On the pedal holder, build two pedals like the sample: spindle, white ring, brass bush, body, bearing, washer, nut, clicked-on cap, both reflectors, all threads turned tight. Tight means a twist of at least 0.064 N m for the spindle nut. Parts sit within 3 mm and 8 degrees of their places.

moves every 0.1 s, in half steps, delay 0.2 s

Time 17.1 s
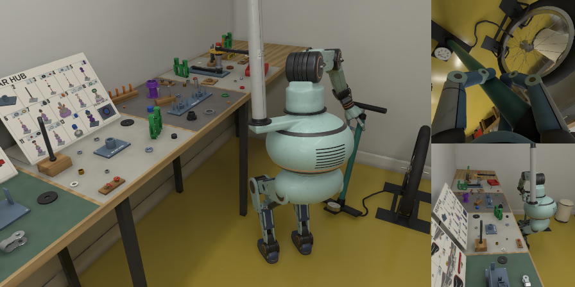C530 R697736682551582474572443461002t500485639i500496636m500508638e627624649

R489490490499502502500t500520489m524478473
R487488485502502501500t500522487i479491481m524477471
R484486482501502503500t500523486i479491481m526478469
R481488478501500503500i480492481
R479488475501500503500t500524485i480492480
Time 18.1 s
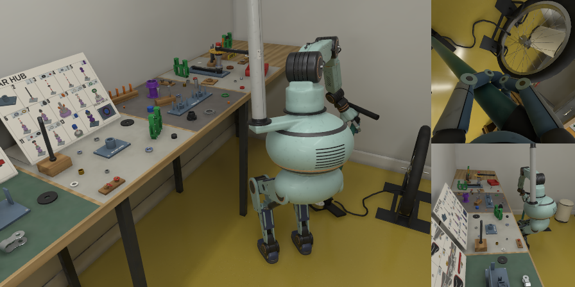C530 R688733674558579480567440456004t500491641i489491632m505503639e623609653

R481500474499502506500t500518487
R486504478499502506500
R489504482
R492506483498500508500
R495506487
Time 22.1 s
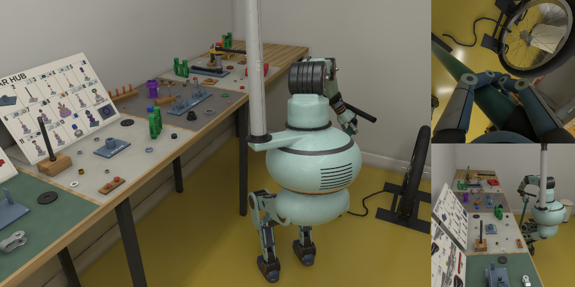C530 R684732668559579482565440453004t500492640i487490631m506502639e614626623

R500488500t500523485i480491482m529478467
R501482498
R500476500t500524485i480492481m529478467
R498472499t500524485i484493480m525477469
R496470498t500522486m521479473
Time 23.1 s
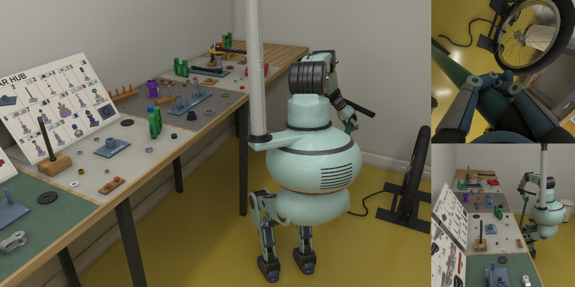C530 R684724669561577483564439453011t500498640i480486630m515501635e614617625

hold
R497492497496500514500
R497492497
R497492497496500514500
hold
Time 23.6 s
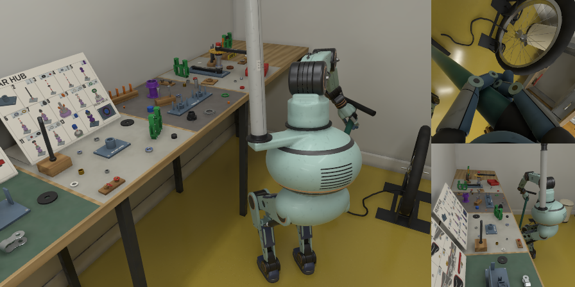C530 R684724669560578482565440453012t500499640i480486630m515501635e614616625

hold
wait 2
R495490496
R494490493496500514500
R494490493
hold
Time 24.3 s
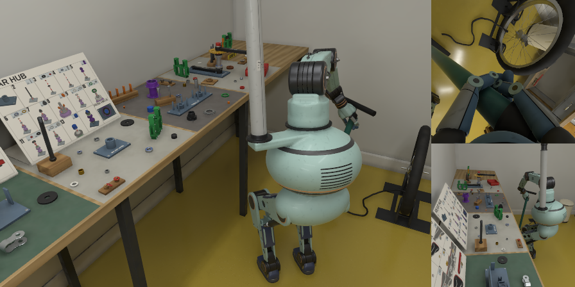C530 R684723669559579482565440453011t500499640i480486630m515501635e614616625

hold
hold
B503498500
B511493500
B523485500
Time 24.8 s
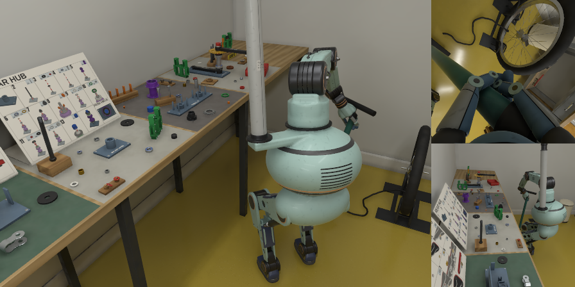C530 R684723668559579482566441453011t500499640i480486630m516500635e615615625

B535477501
B542472501
B545470501
B543471500
B536476500
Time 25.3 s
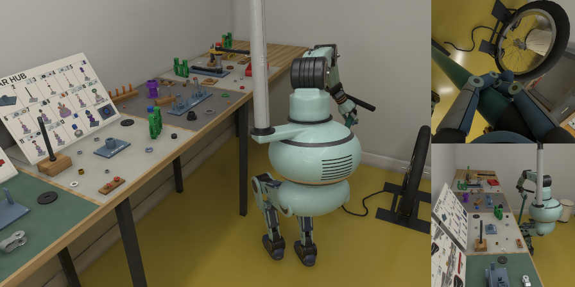C530 R689723687559579482566441454011t500499640i480486630m516500635e621615646

B525483500
B514491501
hold
hold
hold
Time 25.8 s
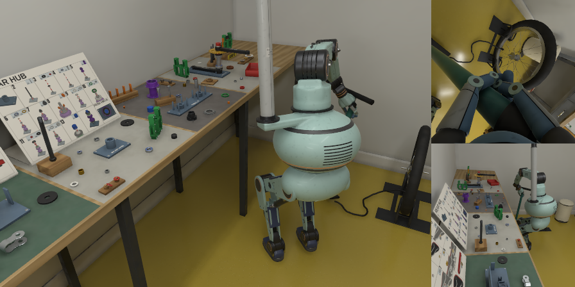C530 R695724705559579482566441453011t500499640i480486630m515500635e626615660

hold
hold
hold
hold
R499492497
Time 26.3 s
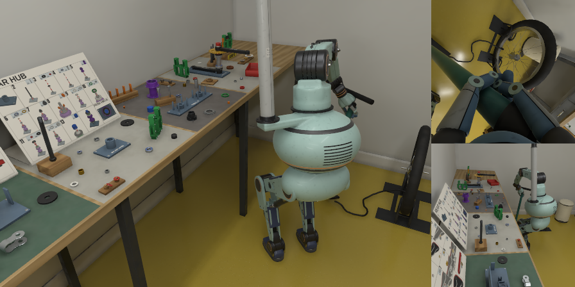C530 R694723704559579482566441454011t500499640i480485630m516500635e625615660

R501490494498502510500
R504490486497506507500
R506488483497508507500
R508488477497510505500
R511488472497512503500
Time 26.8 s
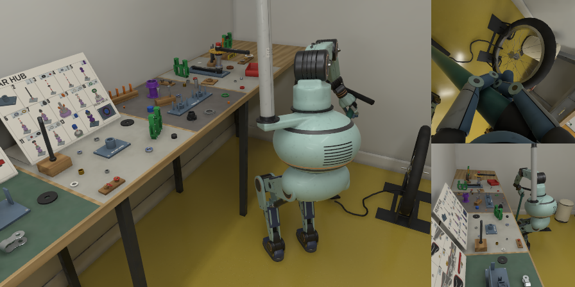C530 R696723702559578481563440451011t500499640i480486630m516500635e626615659

R512490468497514503500
R515492467497514501500
R516492466497514501500
R517492464498516499500
R517494464498516499500
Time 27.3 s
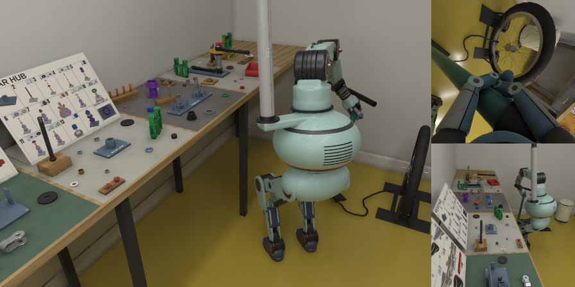C530 R700722694562574474552436444012t500499640i480485630m516500635e628615658

R516496466498516499500
R513496466498516499500
R512496468500514500500
R513498471500512500500m520480473
R513500473500512500500
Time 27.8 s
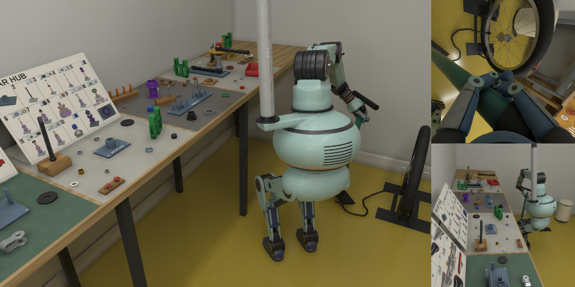C530 R705723685564568465537432437012t500499640i480485629m516500634e630618657

R508498477500510500500
R505496485502508501500
R503496488503506503500
R502496492502504505500
R499494497502502505500
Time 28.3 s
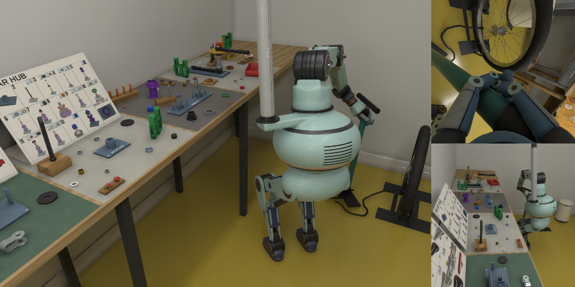C530 R708724679565564460527431433012t500499640i480484629m516499634e632621656

hold
R497492501i486497483m520480474
hold
R497492501502500505500
B506495500
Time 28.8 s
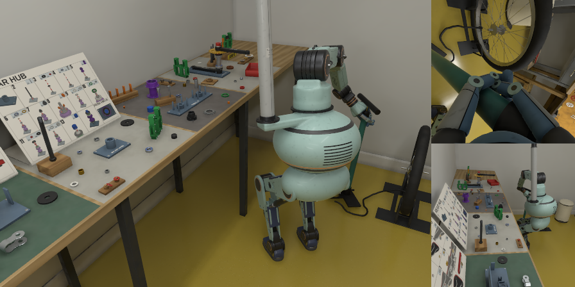C530 R708724678565564460526431433012t500500640i480484628m516499634e632621655

B517487500
B525480500
B526480500
B519485500
R497492497504500506500
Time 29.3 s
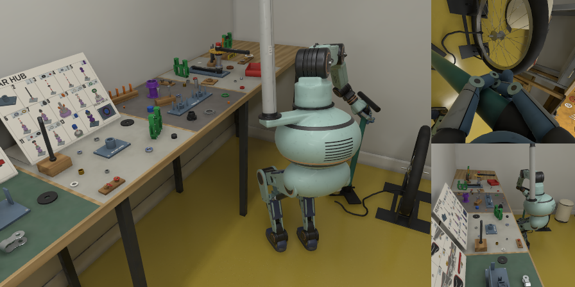C530 R713725689566564459526430433013t500500640i480483628m516499634e636621666

hold
hold
hold
hold
hold
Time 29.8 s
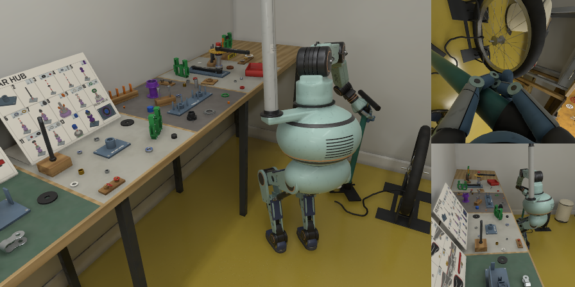C530 R714724691566564460526431433013t500500640i480483628m516499634e637621668

R493494501502500505500
R488498503
R483500503501500503500
R481502502
R484504501501502503500
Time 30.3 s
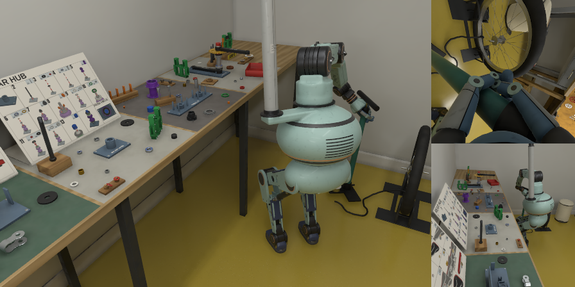C530 R712725691567563460525430433013t500500640i479483628m516499634e636622669

R486506502
R492504503
R497504503
R497502501
R497500501
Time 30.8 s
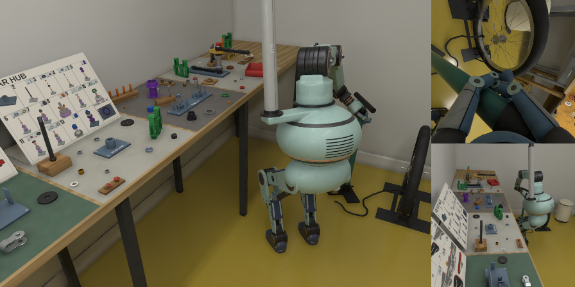C530 R709728692567561459523430433013t500500639i479483628m516498633e634626669

hold
hold
R501502498501500498500t500518486i488497485m519482476
R501500498t500507494i503505501m505490492
R502500496t500480506i534522518m477509511
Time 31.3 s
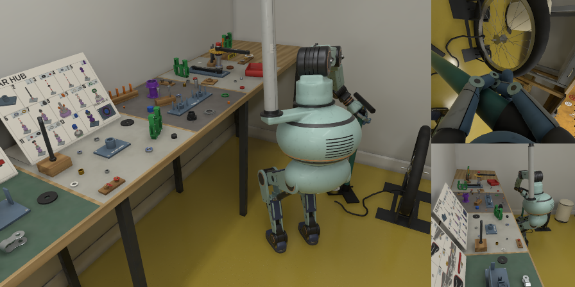C530 R709728692568561459523429433013t500500640i479482627m517498633e634627669

Rt500457508i559537520m449523514
Rt500452506i566541518m442530512
Rt500465501i554535509m456522503
Rt500486499i522517500m478509499
Ri505506499m492501499
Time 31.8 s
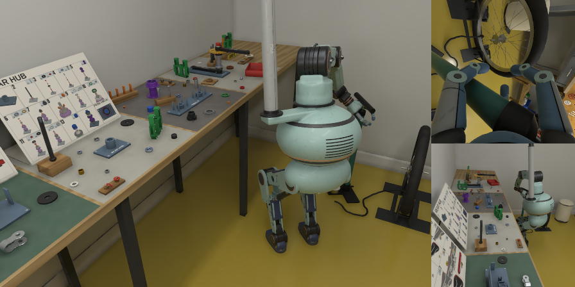C530 R709728692568561458523429433074t500453647i539520647m464524647e634626669

Ri498500500
hold
hold
hold
R489502506t500495500i504502500m496502500
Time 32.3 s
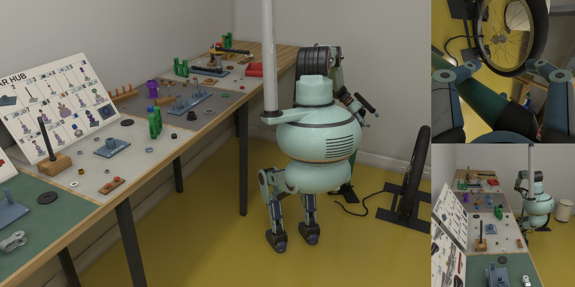C530 R709728692568561458523429433085t500450647i544526646m456526646e634626669

R475502515
R466500526
R457498535
R446500545
R440500549499498502500
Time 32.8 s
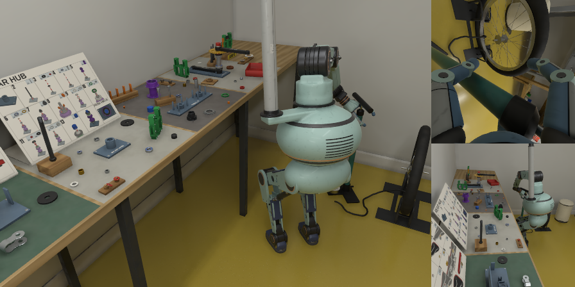C530 R702728697568561459523430433094t500445647i548527646m453527646e630628670

R426492545501494507500
R415480540503492512500
R410464529504488520500
R409452515504484524500
R412440503504484524500
